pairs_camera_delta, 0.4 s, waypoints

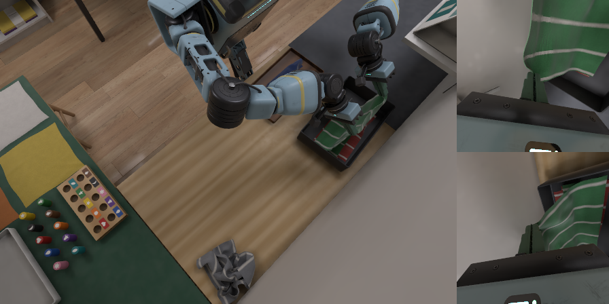R 405 -70 869, 61 58 54, -44 -31 84, 2. L 542 -211 934, 60 59 54, -44 -32 84, 2. Base. Camera 1004, 0 -33 -94

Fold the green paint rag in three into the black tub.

R: position x=+9 y=+15 z=+18 rotation rx=+1.7 ry=-1.5 rz=-0.1 grip=-2 | L: position x=+9 y=+15 z=+18 rotation rx=+1.5 ry=-1.8 rz=+0.0 grip=-1 | base forward=+0 left=+0 turn_left=+0.0
